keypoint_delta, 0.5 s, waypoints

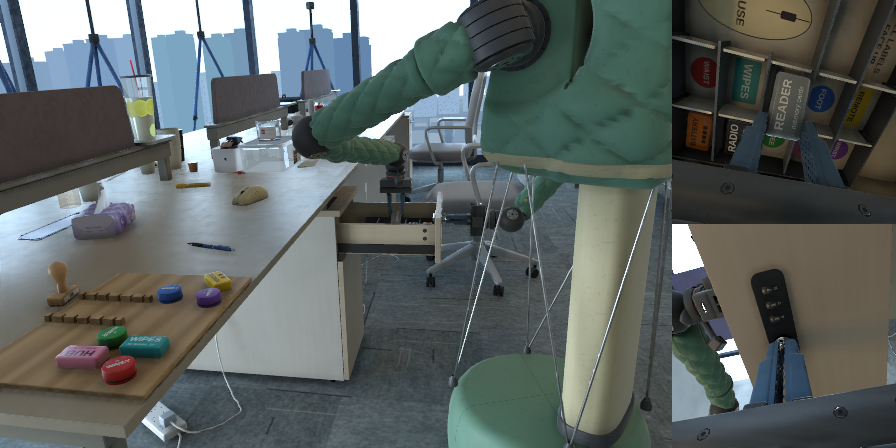R 370 535 1730, -98 0 21, 0 100 0, 4. L 193 517 1808, 0 100 0, -98 0 21, 33. Base. Camera 1140, -2 29 96, 100 5 0

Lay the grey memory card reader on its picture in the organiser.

R501500501500506500500497500 L502538499532501493468501507 B500500500
